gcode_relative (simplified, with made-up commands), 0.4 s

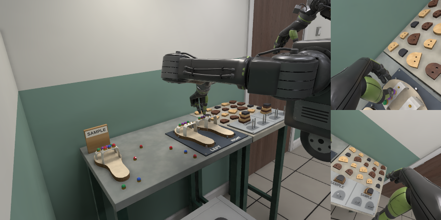R 395 -272 351, 0 0 -100, 100 0 0, 96, tips 15 -12 123, 21 106 124, 4 106 125, -13 107 122, -28 104 102. L 577 84 76, -2 -7 -100, -98 17 1, 17, tips 15 -31 125, 24 -63 126, 6 -63 125, -10 -40 65, -21 -39 59. Camera -267 688 424, 86 -40 -30, -44 -90 -7

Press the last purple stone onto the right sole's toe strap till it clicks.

T1 G91 G1 X-0.9 Y-0.2 Z0.3
T2 G91 G1 X-0.4 Y-0.2 Z-13.4 A0.0 B-0.2 C0.0 S17.0
T2 M100 (ring) 0.0 -0.9 0.2
